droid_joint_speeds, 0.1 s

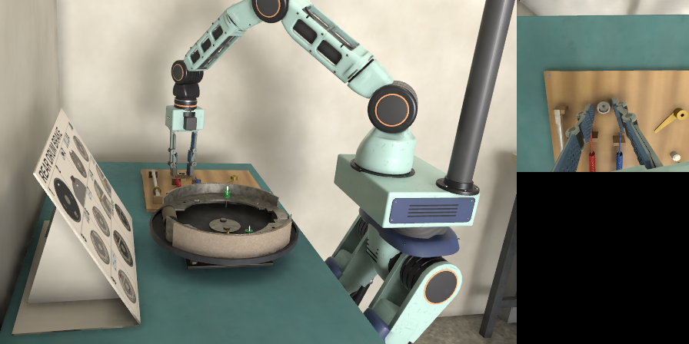R joints 31 51 -18 84 19 48 -161, 448 -391 26, 1 0 -100, -97 -26 -1, 37. Torso joints 369. Base. Camera 631 1041 514, -26 -91 -32, -96 25 9

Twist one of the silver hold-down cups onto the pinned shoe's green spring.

[0.00, 0.00, 0.00, 0.00, 0.00, 0.00, 0.00, 0.73, 0.000, 0.000, 0.000, 0.00]
